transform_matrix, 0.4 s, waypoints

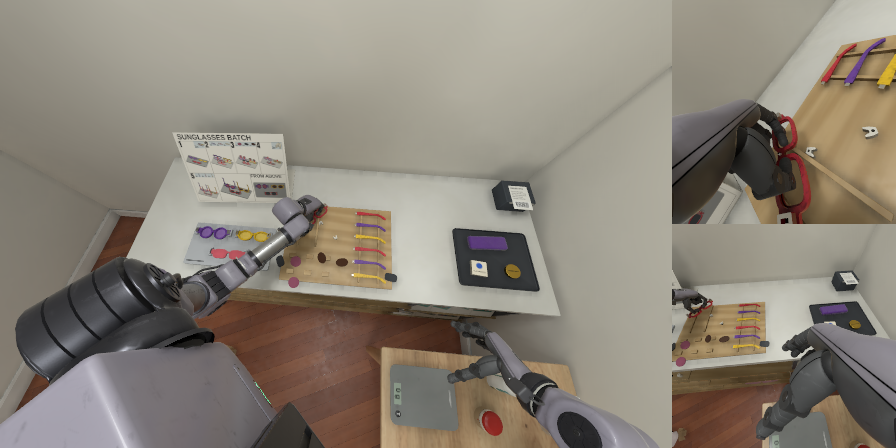R 365 -174 1144, -43 37 -82, 90 28 -34, 96, tips 15 -12 123, 26 105 124, 5 106 125, -16 106 122, -40 102 103. L 439 410 882, 1 0 -100, -98 -22 -1, 8, tips 15 -29 108, 22 -59 110, 5 -45 64, -12 -43 57, -28 -40 52. Base. Head 46 65. Camera 202 43 1727, 29 30 -91, 71 -70 0
right matrix: -0.105 0.898 -0.428 0.365 0.884 0.281 0.373 -0.174 0.456 -0.339 -0.823 1.144; gripper: 0.096; thumb: 0.015 -0.012 0.123; index: 0.026 0.105 0.124; middle: 0.005 0.106 0.125; ring: -0.016 0.106 0.122; little: -0.040 0.102 0.103
left matrix: 0.218 -0.976 0.005 0.439 -0.976 -0.218 0.000 0.410 0.001 -0.005 -1.000 0.882; gripper: 0.008; thumb: 0.015 -0.029 0.108; index: 0.022 -0.059 0.110; middle: 0.005 -0.045 0.064; ring: -0.012 -0.043 0.057; little: -0.028 -0.040 0.052
base: 0.000 0.000 0.000
head: 0.794 1.137

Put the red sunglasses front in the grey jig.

right matrix: -0.105 0.898 -0.428 0.365 0.884 0.282 0.374 -0.174 0.456 -0.339 -0.823 1.145
left matrix: 0.217 -0.976 0.005 0.438 -0.976 -0.217 0.002 0.410 -0.001 -0.005 -1.000 0.882; gripper: 0.000; thumb: 0.016 -0.034 0.107; index: 0.022 -0.055 0.108
base: -0.009 0.000 0.008
